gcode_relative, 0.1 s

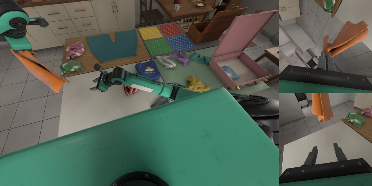R 503 157 1007, 32 80 -51, 93 -37 1, 50. L 606 361 1238, 37 61 -70, -79 -19 -59, 4. Base. Head -18 62. Camera 117 -18 1497, 44 -14 -88, -30 -95 0

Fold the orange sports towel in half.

T1 G91 G1 X-1.3 Y1.9 Z0.0 A0.0 B0.0 C-0.5 S49.9
T2 G91 G1 X-0.4 Y1.5 Z-0.1 A0.6 B-0.3 C0.7 S0.0
